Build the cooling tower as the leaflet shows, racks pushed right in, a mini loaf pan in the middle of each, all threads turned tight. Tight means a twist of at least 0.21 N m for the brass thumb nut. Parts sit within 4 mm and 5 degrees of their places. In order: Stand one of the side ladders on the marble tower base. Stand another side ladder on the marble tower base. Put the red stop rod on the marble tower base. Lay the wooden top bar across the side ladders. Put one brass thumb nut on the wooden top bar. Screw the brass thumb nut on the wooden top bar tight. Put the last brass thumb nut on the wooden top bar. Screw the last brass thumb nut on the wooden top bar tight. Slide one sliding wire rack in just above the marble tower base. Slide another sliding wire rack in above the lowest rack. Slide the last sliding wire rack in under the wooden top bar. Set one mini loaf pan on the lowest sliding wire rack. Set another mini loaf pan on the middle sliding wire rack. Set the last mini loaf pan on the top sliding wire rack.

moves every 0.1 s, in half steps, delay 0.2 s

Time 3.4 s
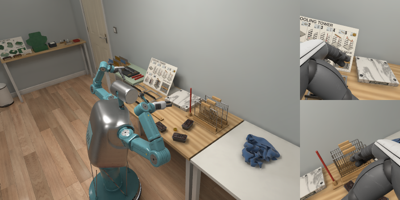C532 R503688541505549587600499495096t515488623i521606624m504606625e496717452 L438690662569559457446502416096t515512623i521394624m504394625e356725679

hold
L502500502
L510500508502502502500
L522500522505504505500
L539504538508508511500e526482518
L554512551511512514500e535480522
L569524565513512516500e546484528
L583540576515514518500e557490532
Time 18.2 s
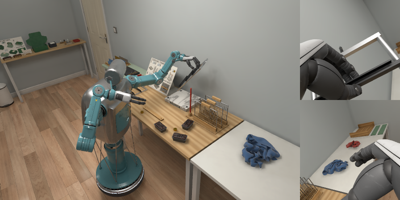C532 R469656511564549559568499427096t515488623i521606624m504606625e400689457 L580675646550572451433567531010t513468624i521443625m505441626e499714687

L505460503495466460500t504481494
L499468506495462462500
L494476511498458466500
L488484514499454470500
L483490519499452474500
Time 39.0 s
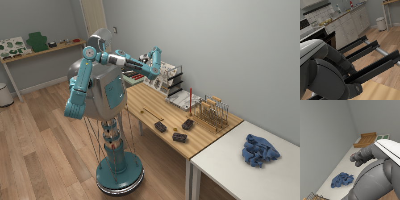C532 R469604511564549559568499427096t515488623i521606624m504606625e395639465 L467692731478590538597523501010t516466623i521440625m504442625e491682648

L580460437499538494500
L580458439499536492500e491486441
L578456439498534490500e488504468
L577456441496532491500e488514490
L577456441494532491500e495506497
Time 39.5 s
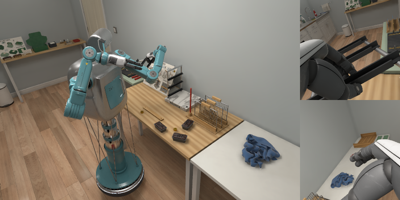C532 R469604511564549559568499427096t515488623i521606624m504606625e395639465 L490682714499591542593517466010t516466623i521440625m504442625e489679627

L579456443494530489500t499485496e505490495
L579456441492526487500e511480494
L579454443492526487500e515470493
L579454445491524485500e516460489
L579454445489522486500e519454491
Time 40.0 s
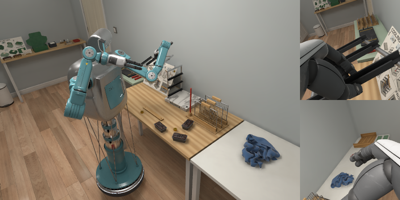C532 R469604511564549559568499427096t515488623i521606624m504606625e395639465 L511670698519592535581505442010t515467624i521441625m504442625e489679625

L579454445487522486500
L579454445485522484500e519446492
L581456444483520483500
L582458446483516483500
L582460446480516481500
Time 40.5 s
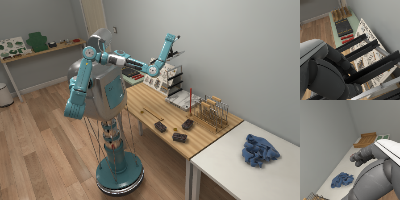C532 R469604511564549559568499427096t515488623i521606624m504606625e395639465 L533659682537591519567488427010t515467624i521441625m504442625e493666622

L582464446476516478500
L584468446471514477500
L586474448467512476500
L583486454461508475500
L576502460454504472500e501450506
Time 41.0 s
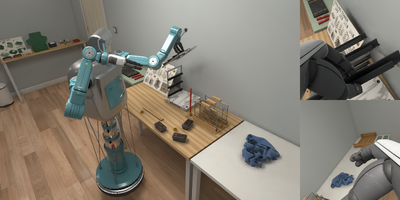C532 R469604511564549559568499427096t515488623i521606624m504606625e395639465 L556649667554584494552461424010t515467624i521441625m504442625e497648620

L563522468452502472500
L552540474450500472500
L538566487451498474500
L524586498453496474500e500564502
L511604504455496476500e497590505
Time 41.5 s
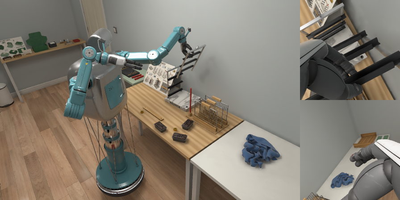C532 R469604511564549559568499427096t515488623i521606624m504606625e395639465 L574653656571559462536423448010t515467624i521441625m504442625e497639622

L502612510462496479500t501484494e491598508
L496616511468496481500e483600509
L494616511474496482500e477598510
L494614509481498483500e470600514
L493610507487498486500e463600519
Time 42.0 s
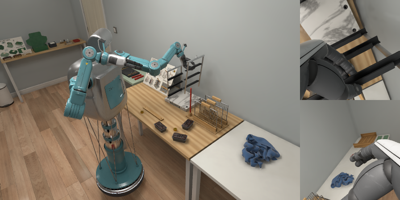C532 R469604511564549559568499427096t515488623i521606624m504606625e395639465 L576680657582528449520404480010t514467624i521442625m504442625e496660623

L495590505492498489500e466576516
L496566503494500491500e474552511
L498536500e485528507
Lt502484495
hold
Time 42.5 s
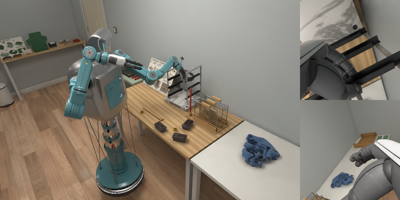C532 R469604511564549559568499427096t515488623i521606624m504606625e395639465 L575703658584514448509401489010t514467624i521442625m504442625e488682627

hold
hold
L500504500500498500500
L500510498
L500512498500498502500
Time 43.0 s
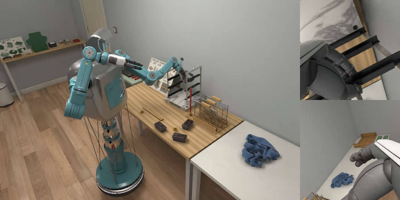C532 R469604511564549559568499427096t515488623i521606624m504606625e395639465 L575704658584514448509401489010t515467624i521442625m504442625e487683628

L500510498500498502500e492512503
hold
L498504500t503483494m500507497
hold
hold
